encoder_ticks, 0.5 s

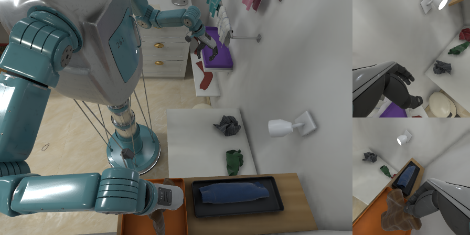R joints -20 64 31 114 69 -77 2, 352 -474 527, -12 -2 -99, 98 13 -12, 0, tips 16 38 125, 18 51 126, 4 48 125. L joints 7 26 -14 119 13 -83 27, 427 256 417, 0 0 -100, -100 -6 0, 45, tips 15 -17 124, 21 -77 126, 4 -77 125. Torso joints 580. Base. Camera 357 -536 1079, -2 51 -86, 98 17 8
1824,2779,2397,3347,2836,1171,2076,0,16,38,125,18,51,126,4,48,125,2125,2348,1894,3403,2194,1105,2356,45,15,-17,124,21,-77,126,4,-77,125,580,0,0,2048

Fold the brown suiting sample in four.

1841,2763,2426,3501,2805,1151,2204,0,17,57,118,19,37,120,5,43,122,2126,2348,1893,3403,2193,1104,2356,45,15,-16,124,21,-77,126,4,-77,125,580,0,0,2048
